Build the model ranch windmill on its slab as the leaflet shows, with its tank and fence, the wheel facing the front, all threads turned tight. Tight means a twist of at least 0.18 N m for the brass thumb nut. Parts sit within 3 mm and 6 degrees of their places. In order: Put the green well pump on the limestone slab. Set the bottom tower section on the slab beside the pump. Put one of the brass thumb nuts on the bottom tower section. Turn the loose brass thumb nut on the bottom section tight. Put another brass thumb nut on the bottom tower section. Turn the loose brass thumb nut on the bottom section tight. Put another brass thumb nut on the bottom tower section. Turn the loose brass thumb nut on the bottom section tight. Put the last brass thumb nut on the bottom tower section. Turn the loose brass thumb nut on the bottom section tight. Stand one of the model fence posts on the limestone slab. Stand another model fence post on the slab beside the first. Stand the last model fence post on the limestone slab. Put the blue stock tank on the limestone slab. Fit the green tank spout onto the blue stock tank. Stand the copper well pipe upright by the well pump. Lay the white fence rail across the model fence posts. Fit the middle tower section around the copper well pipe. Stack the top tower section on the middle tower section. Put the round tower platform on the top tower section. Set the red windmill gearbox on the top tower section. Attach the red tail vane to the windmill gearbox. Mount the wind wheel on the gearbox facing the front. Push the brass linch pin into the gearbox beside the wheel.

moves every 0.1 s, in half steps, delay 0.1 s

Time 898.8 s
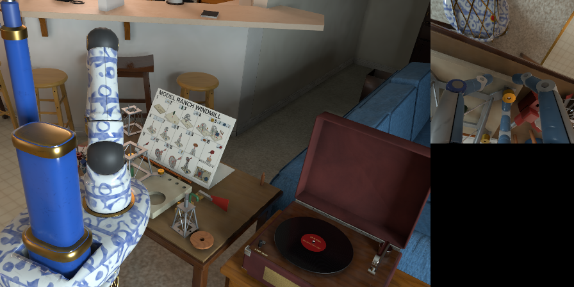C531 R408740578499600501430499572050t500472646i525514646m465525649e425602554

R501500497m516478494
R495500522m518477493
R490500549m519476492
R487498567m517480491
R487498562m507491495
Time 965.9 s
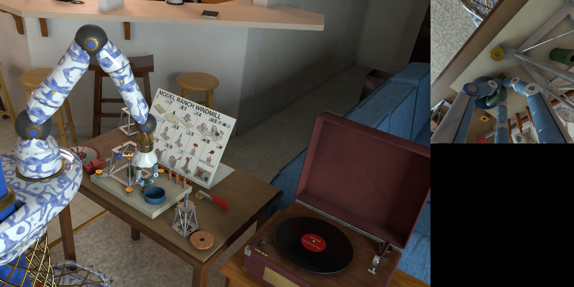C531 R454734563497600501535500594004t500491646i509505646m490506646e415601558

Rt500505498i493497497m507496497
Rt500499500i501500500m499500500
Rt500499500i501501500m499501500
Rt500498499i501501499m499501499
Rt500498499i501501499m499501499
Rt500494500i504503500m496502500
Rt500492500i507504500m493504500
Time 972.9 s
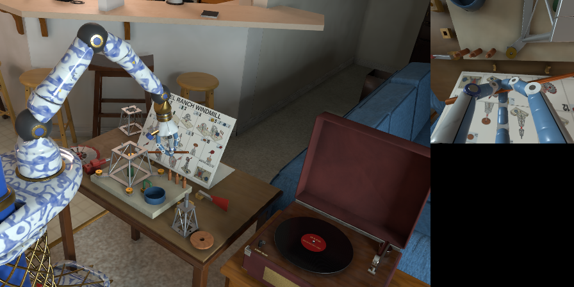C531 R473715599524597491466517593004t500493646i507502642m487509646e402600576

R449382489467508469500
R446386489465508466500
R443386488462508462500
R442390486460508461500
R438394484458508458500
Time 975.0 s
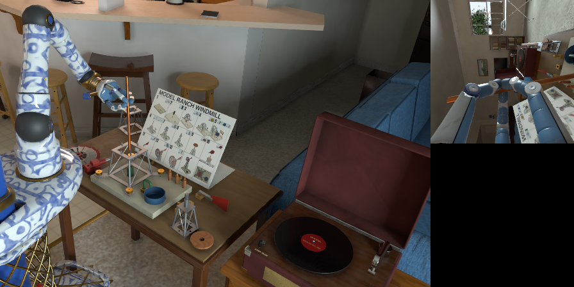C531 R434664588574505433531586541004t500493646i507502643m487509646e366597586

R504524500519500505500
R504544500522498505500
R503562501518498506500t500509495i494499497m512490493
R501570502509500504500t500510494i492498496m514489491
R500570500504500502500t500512493i490497494m515488490
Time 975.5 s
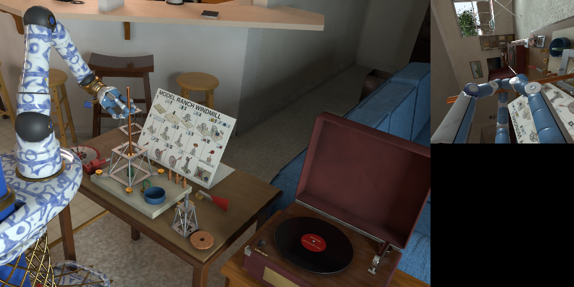C531 R435678588574517435528580553004t500493646i507502643m487509646e366600590

R500556500m516488489
R500540500
R500520500
Rt500510494i493498496m513489491
Rt500508496i494499498m512490493
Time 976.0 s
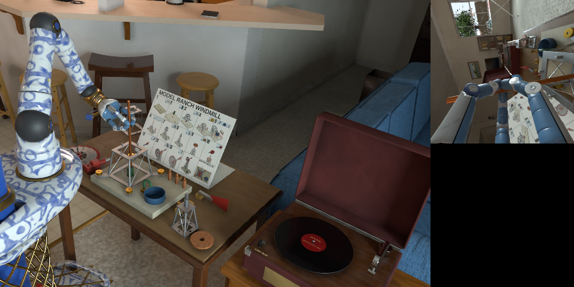C531 R435687589574518436528580554004t500493646i507502642m487509646e366605597

Ri495499498m511491494
R500500500m511491493
hold
hold
R500498500501500502500
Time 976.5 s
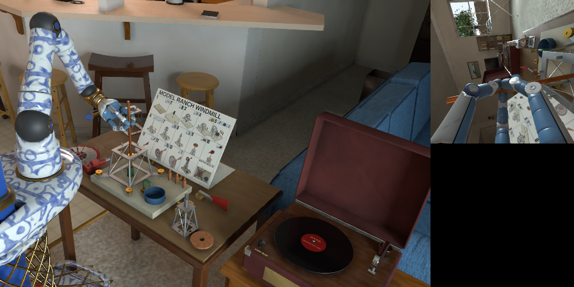C531 R435687589574518436527580554004t500493646i507502643m487509646e366605597

R499498498502500503500
hold
R500500500501500502500
hold
hold
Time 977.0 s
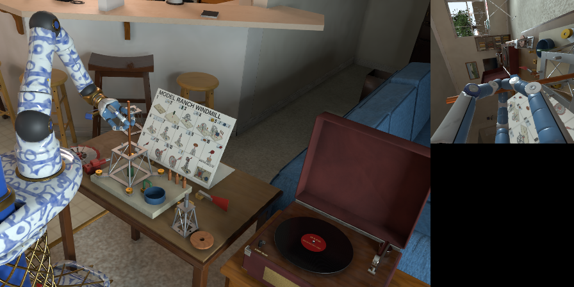C531 R435687588574520436526580555004t500493646i507502643m487509646e367604596

hold
hold
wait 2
R502502499
R501504497
R499504498
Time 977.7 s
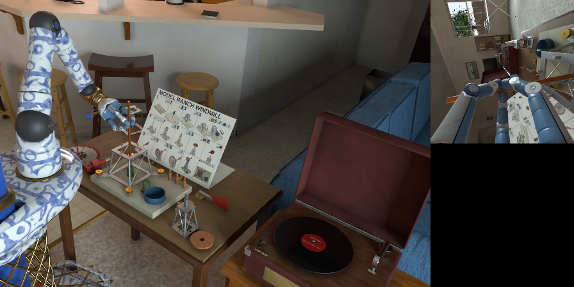C531 R435687588574520436526580555004t500493646i507502643m487509646e367604596

R500504500
R501504502
R500504500
R500504500
R500506500
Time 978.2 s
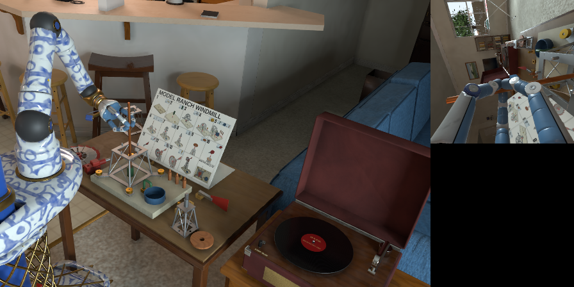C531 R435688588574520436526580555004t500493646i507502643m487509646e367605597

R500508500
R500508500
R500508500
R500510500
R499510498
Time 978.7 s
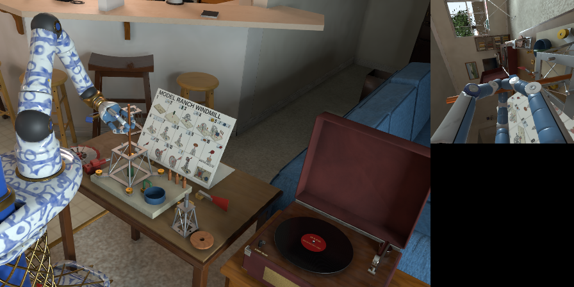C531 R435691588574520436526580555004t500493646i507502643m487509646e367607599

R499510498
R500508500
R500508500
R500510500
R502510499
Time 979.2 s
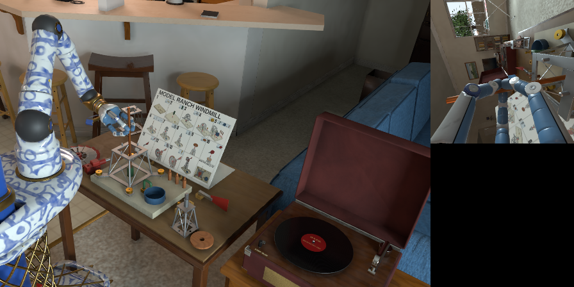C531 R435693588574520436526580555004t500493646i507502643m487509646e367609601

R502508499
R500508500
R500510500
R500508500
hold
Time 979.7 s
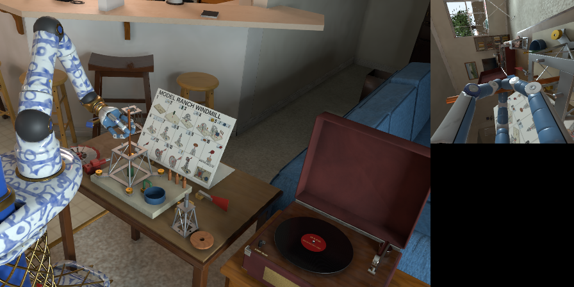C531 R435696588574520436526580555004t500493646i507502643m487509646e367610603

hold
Rt500506496i496499498m509493495
Rt500502499i499500500m503498499
Rt500499500i501500500m499500500
Rt500499500i501501500m499501500
Rt500498500i502501500m499501500
Rt500498499i502502500m499501499
Rt500493500i506504501m495502500
Rt500486501i512509503m490505500
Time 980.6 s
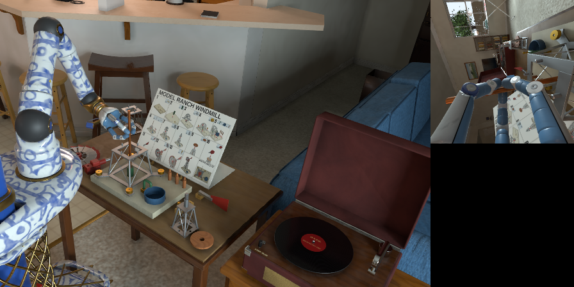C531 R435696588574520436526580555012t500489646i511504643m484511646e367610603

Rt500485501i513510503m490505500
Rt500489500m494503500
Ri505504501m498500500
Rm501499500
hold
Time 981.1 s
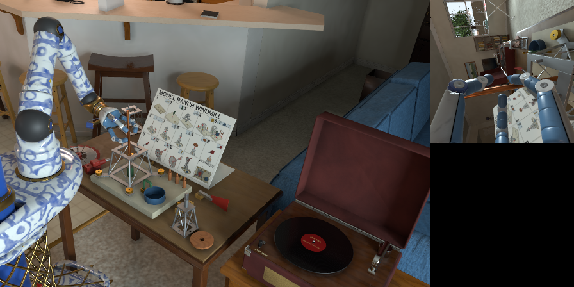C531 R435696588574520436526580555038t500473646i523513646m476514646e367610603

hold
R497500502
R481496514
R464490529
R455488542501498502500
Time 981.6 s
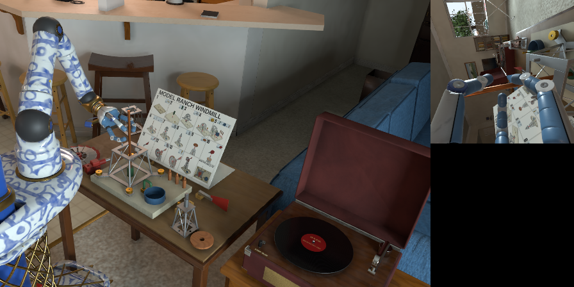C531 R431695592574520436526579555038t500473646i523513646m477514646e365610603

R453490550501496506500
R456492570504490514500
R460496591508486521500
R470504608509484525500
R480510620508482528500
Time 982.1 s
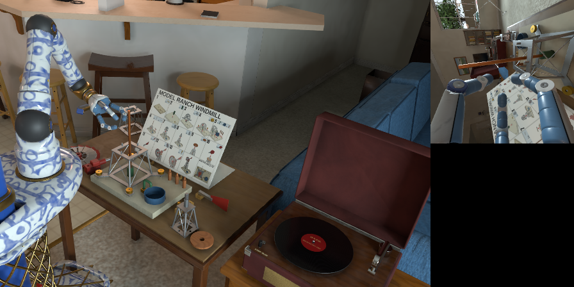C531 R421694613576534445509579561038t500473646i523513646m477514646e362608601

R492516627509482530500
R501520627511482529500
R509524629510482531500
R515528627512480535500
R525532623513480537500
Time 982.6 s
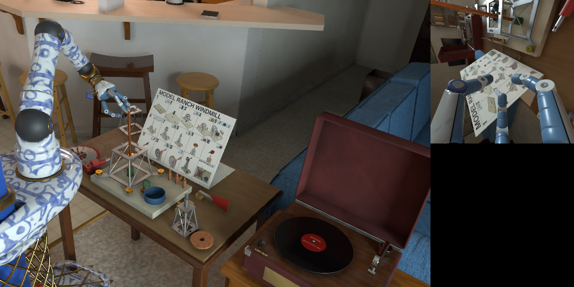C531 R421700648570559460477571566038t500473646i523513646m477514646e368615608

R533536621514480541500
R543544615515478547500
R552550607518476552500
R560558585520478556500
R563566564520480558500
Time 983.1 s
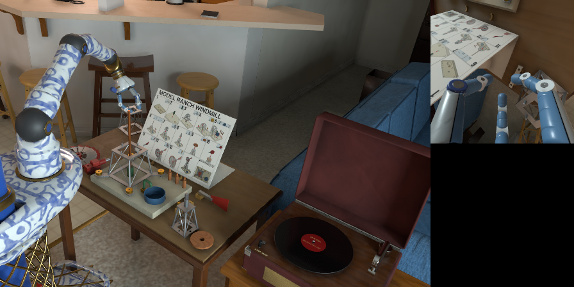C531 R432713677543588481439544566038t500473646i523513646m477514646e388630615

R557576540521482557500
R545584519523484552500
R525582503518488541500
R511576495514492531500
R504560495509496518500
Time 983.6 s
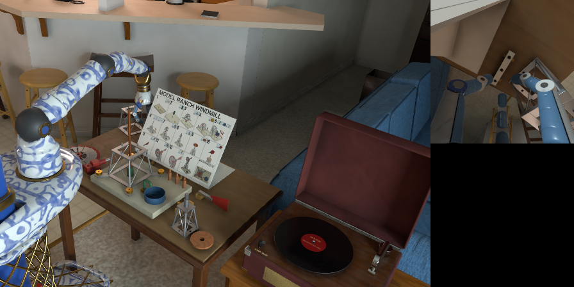C531 R440734683505600498421505561038t500473646i523513646m477514646e410644612

R500542496505498509500
R499524498502498503500
hold
hold
hold
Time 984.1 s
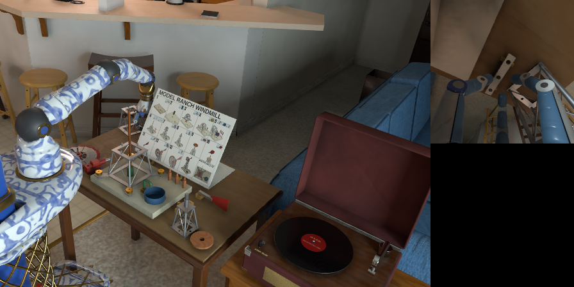C531 R440740682501600500420500560038t500473646i523513646m477514646e412647612

hold
R503516498500502500500
R505530497
R503532498
R502524499
R500512500
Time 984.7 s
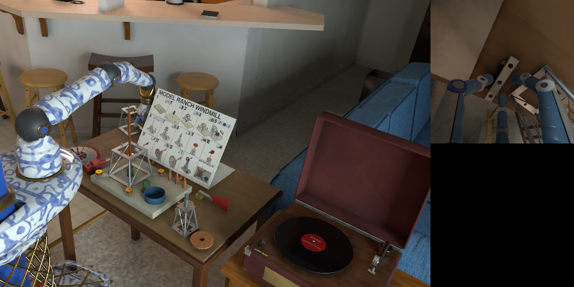C531 R440745682501600500420500560038t500473646i523513646m477514646e413651613

hold
hold
Rt500502500i499500500m502499500
Rt500504500i497498500m504498500
Rt500504500
Rt500504500m504498500
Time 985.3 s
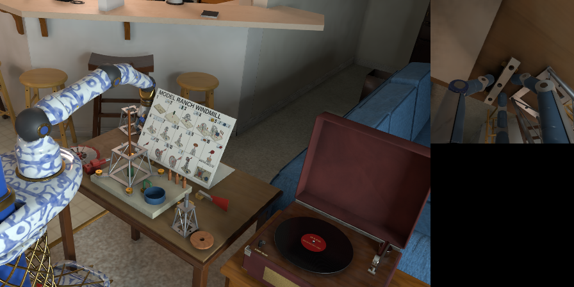C531 R440746682501600500420500560032t500476646i521512646m479512646e413651613

Rt500504500i497498500m504498500
Rt500504500i497499500m504498500
Rt500504500i497499500m504497500
Rt500505500i497498500m504497500
Rt500499500i497498501m499500500
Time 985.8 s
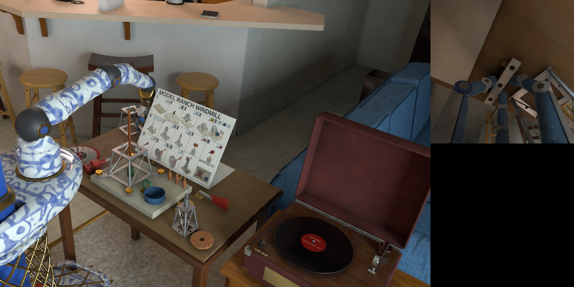C531 R440746682501600500420500560023t500481647i518511646m484510647e413651613

Rm499500500
Ri496497500
Ri495497500
Rt500504499i496497498m504497498
Rt500508497i494496496m508495496
Rt500511496i491494494m511493494
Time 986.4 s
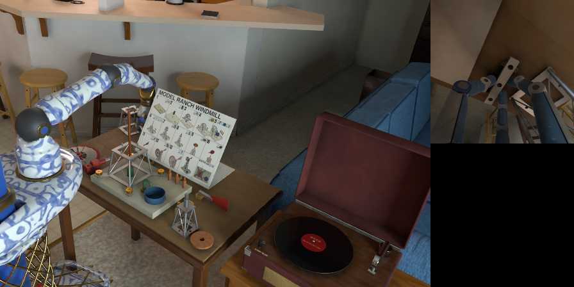C531 R440746682501600500420500560020t500480647i513508647m484510646e413651613

Ri493494495m508494496
Rt500510496i496493497m504495498
Ri499493499m500495500
Rt500509496i497495498m503495498
hold
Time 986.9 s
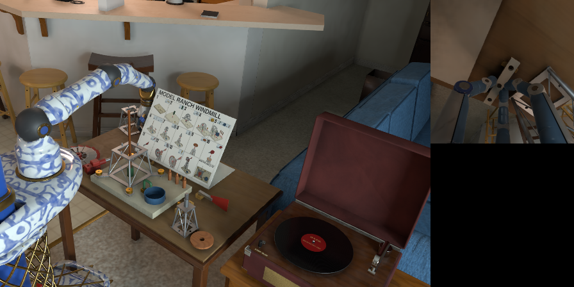C531 R440746682501600500420500560012t500481647i508508644m491508644e413651613

hold
R499480498500502500500
R499458498500504500500
R496450498500508500500
R491452496500512500500
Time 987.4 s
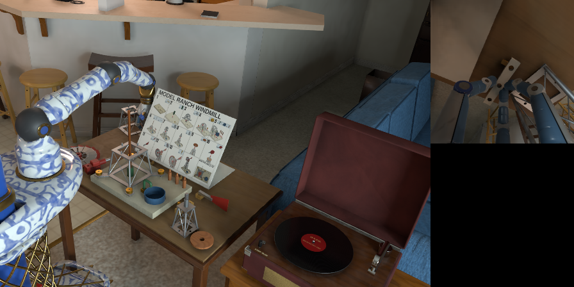C531 R440741682501600501422500562012t500481647i507508644m492508644e412646611

R480444491500516500500
R470434486498520501500
R463430478498524501500
R459434471498526501500
R459432460500530500500
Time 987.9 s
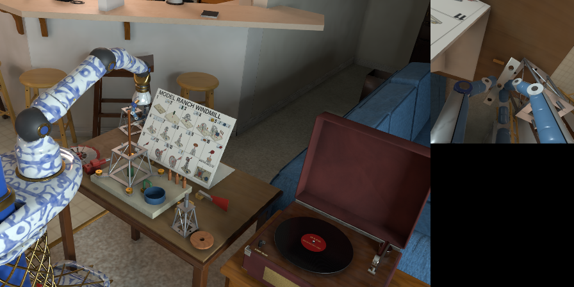C531 R433725678501600501434500575012t500481647i507508644m492508644e407629606

R461434449500532500500
R473438437499534503500
R488446427499536503500
R509454419497538502500
R526462416497536502500
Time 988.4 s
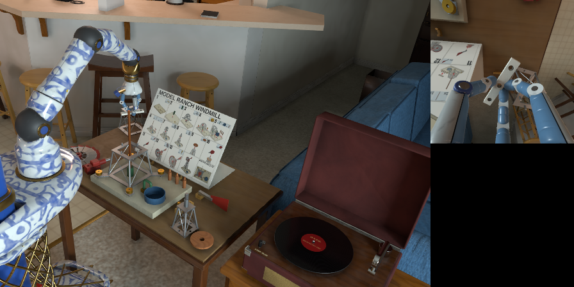C531 R426709662501600502461499592012t500481647i507508644m492508644e400608592

R543470414498534501500
R557476413498534501500
R564482418498532501500
R571488421498528501500
R575492423498526501500
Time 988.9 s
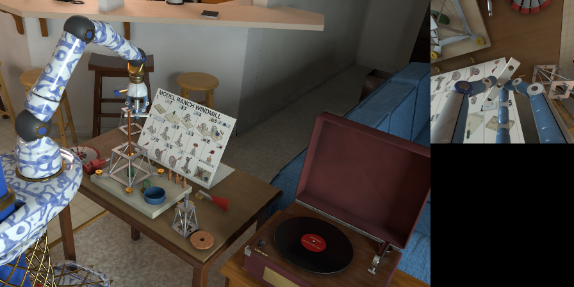C531 R439702639501600501491499600012t500481647i507508644m492508644e401600578

R577496424498526501500
R577500427498526501500
R577504427499526498500
R578508428499526498500
R578514428500526500500
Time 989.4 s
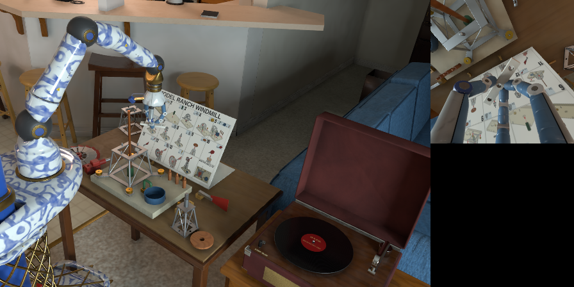C531 R459702618501600501516499599012t500481647i507508644m492508644e407600571

R575520428500524500500
R571524428499524498500
R565534427499526498500
R560542425499528498500
R548552426500526500500
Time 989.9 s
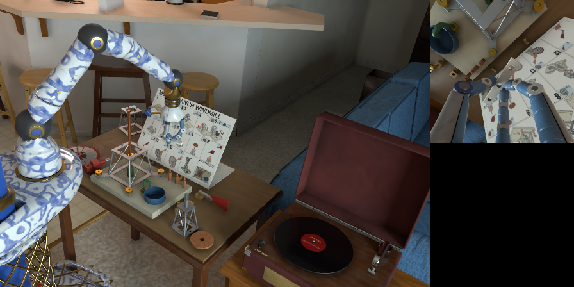C531 R478709598500600501539499592012t500481647i507508644m492508644e417605567

R536560428500524500500
R521560440499522498500
R509554454499518498500
R501546471
R499536487500504500500
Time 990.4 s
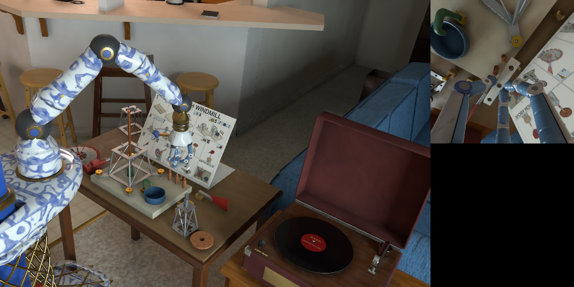C531 R485724582500600500556500583012t500481647i507508644m492508644e425611564

R500520496
hold
hold
hold
hold
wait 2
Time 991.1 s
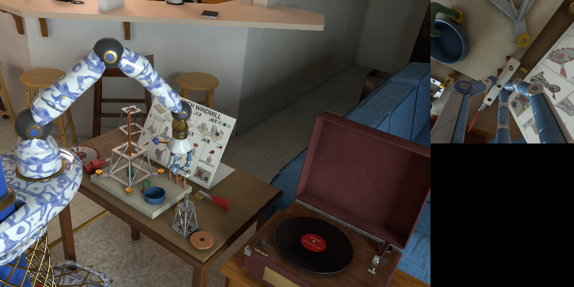C531 R485728581500600500557499582012t500481647i507508644m492508644e426612564

R500502500498502501500
R501504502493504504500
R501506502491504505500
hold
R499504498498502501500
R500504500
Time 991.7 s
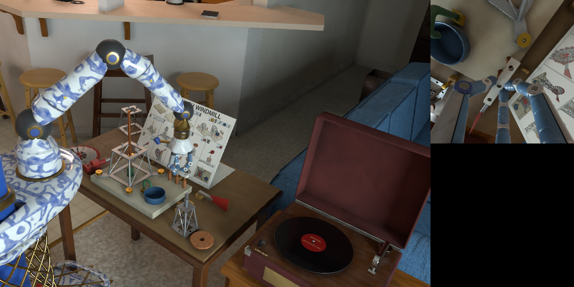C531 R485729581498600496559504581012t500481647i507508644m492508644e427614567

R500504500
R500504500
R500506500
R500508500
R500508500
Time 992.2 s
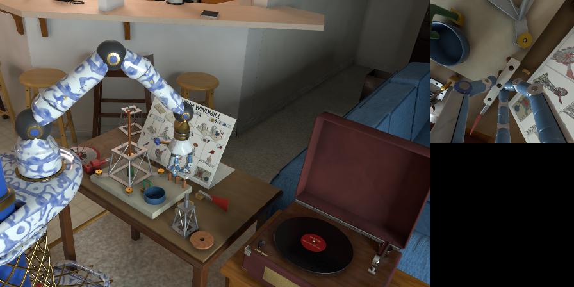C531 R485731581497600496559505580012t500481647i507508644m492508644e428615567

R500508500
R500508500
R500508500
R500506500
Ri498494498
